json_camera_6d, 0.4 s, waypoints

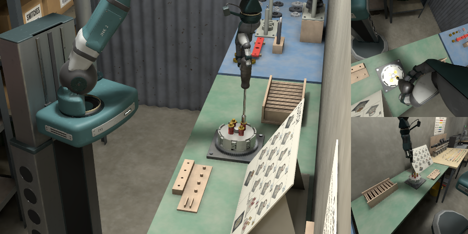R 220 -162 1750, 11 99 -11, -12 13 99, 35, tips 15 23 124, 24 71 125, 7 75 125. Base. Camera 1041, -2 -86 -50
{"arm": {"position": [0.220, -0.162, 1.750], "rotation": [-0.988, 0.092, -0.128, -0.116, 0.127, 0.985], "gripper": 0.035, "thumb": [0.015, 0.023, 0.124], "index": [0.024, 0.071, 0.125], "middle": [0.007, 0.075, 0.125]}, "base": [0.000, 0.000, 0.000]}

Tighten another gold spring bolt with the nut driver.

{"arm": {"position": [0.223, -0.161, 1.747], "rotation": [-0.705, -0.345, 0.620, 0.577, 0.229, 0.784], "gripper": 0.020, "thumb": [0.016, 0.032, 0.122], "index": [0.024, 0.066, 0.124], "middle": [0.007, 0.068, 0.123]}, "base": [0.000, 0.000, 0.000]}
